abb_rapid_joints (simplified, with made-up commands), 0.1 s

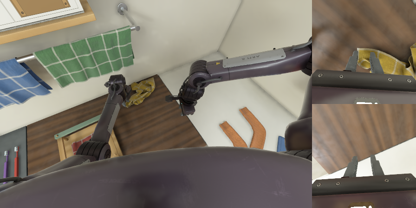R joints 96 45 -124 116 -59 -13 66, 403 -188 911, 8 1 -100, 100 1 8, 31. L joints 23 -6 -12 63 15 -87 53, 559 126 804, -1 1 -100, 81 -58 -1, 28. Torso joints 819. Base. Head -8 60. Camera 122 -10 1513, 49 -7 -87, -14 -99 0
T_ROB_R: MoveAbsJ [96.1,45.4,-123.5,115.8,-59.3,-12.8,66.1], v10, fine, tool0;
T_ROB_R: g_MoveTo 30.7;
T_ROB_L: MoveAbsJ [23.4,-5.9,-12.2,63.0,14.9,-87.2,53.2], v10, fine, tool0;
T_ROB_L: g_MoveTo 28.0;
Set_torso [818.9];
Set_base [0.0,0.0,0.0];
Set_head [-7.9,60.1];

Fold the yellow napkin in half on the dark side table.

T_ROB_L: MoveAbsJ [23.7,-6.1,-11.9,61.8,14.7,-86.4,53.2], v50, fine, tool0;
